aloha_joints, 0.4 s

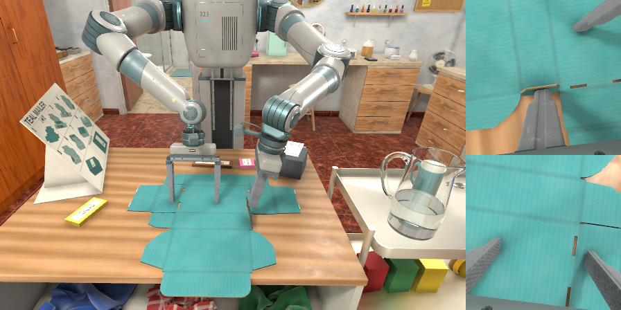R joints 88 13 -125 87 69 -52 88, 668 -51 17, 28 0 -96, 0 -100 0, 124. L joints 74 20 -86 58 87 -73 -53, 747 123 66, 0 -21 -98, -100 0 0, 0. Torso joints 702. Base. Camera 1380 72 547, -88 -1 -47, -1 100 1
[1.287, 0.354, -1.507, 1.021, 1.527, -1.273, -0.929, 0.00, 1.536, 0.220, -2.187, 1.522, 1.210, -0.902, 1.528, 0.97, 0.702, 0.000, 0.000, 0.000]

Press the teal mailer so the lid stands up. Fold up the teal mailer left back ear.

[1.259, 0.265, -1.536, 0.927, 1.526, -1.225, -0.934, 0.00, 1.515, 0.215, -2.194, 1.499, 1.206, -0.889, 1.521, 0.97, 0.700, 0.000, 0.000, 0.000]
